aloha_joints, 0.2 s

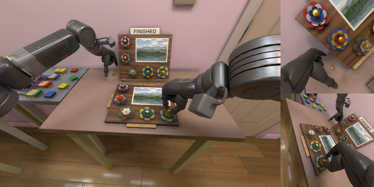R joints 122 48 -78 128 -95 73 -134, 455 -78 902, 4 3 -100, 77 63 4, 2, tips 15 34 125, 16 57 126, 7 44 64, -10 41 58, -22 42 52. L joints 118 33 -85 66 82 -68 21, 730 191 888, 0 0 -100, -97 26 0, 72, tips 16 12 123, 15 -105 124, 6 -44 74, -10 -40 66, -21 -39 60. Torso joints 104. Base. Head 3 26. Camera 240 5 1169, 73 5 -68, 5 -100 -2
[2.064, 0.569, -1.492, 1.157, 1.427, -1.189, 0.363, 0.75, 0.016, 0.012, 0.123, 0.015, -0.105, 0.124, 0.006, -0.044, 0.074, -0.010, -0.040, 0.066, -0.021, -0.039, 0.060, 2.134, 0.831, -1.358, 2.228, -1.664, 1.276, -2.347, 0.02, 0.015, 0.034, 0.125, 0.016, 0.057, 0.126, 0.007, 0.044, 0.064, -0.010, 0.041, 0.058, -0.022, 0.042, 0.052, 0.104, 0.000, 0.000, 0.000, 0.051, 0.449]

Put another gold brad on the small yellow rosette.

[2.064, 0.569, -1.492, 1.157, 1.427, -1.189, 0.363, 0.75, 0.015, 0.013, 0.123, 0.015, -0.105, 0.124, 0.006, -0.044, 0.074, -0.010, -0.040, 0.067, -0.020, -0.039, 0.060, 2.123, 0.834, -1.363, 2.236, -1.678, 1.270, -2.343, 0.00, 0.016, 0.042, 0.122, 0.017, 0.049, 0.123, 0.006, 0.044, 0.064, -0.010, 0.041, 0.058, -0.021, 0.041, 0.053, 0.104, 0.000, 0.000, 0.000, 0.053, 0.449]
